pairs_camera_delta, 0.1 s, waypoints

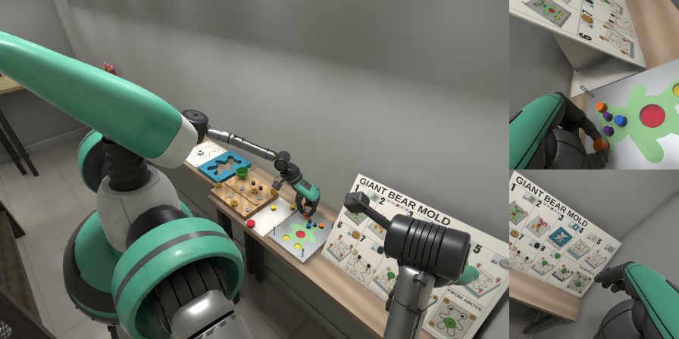R 263 191 467, 3 80 60, 83 -35 43, 96, tips 15 -12 123, 21 106 124, 4 106 125, -13 107 122, -28 104 102. L 191 159 1044, 3 80 60, -91 -23 36, 5, tips 15 -32 124, 16 -59 126, 6 -44 65, -10 -41 58, -22 -41 52. Base. Camera 810, -3 -80 -60

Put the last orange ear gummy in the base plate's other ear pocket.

R: position x=+0 y=+0 z=-1 rotation rx=+0.0 ry=+0.0 rz=-0.1 | L: position x=+6 y=+4 z=+5 rotation rx=+0.3 ry=+0.5 rz=+0.2 grip=-5 thumb thumb_x=+1 thumb_y=-8 thumb_z=-2 index index_x=+1 index_y=+8 index_z=-3 middle middle_x=+0 middle_y=+0 middle_z=+0 ring ring_x=+0 ring_y=+0 ring_z=+0 little little_x=+1 little_y=+0 little_z=+0 | base forward=+0 left=+0 turn_left=+0.0
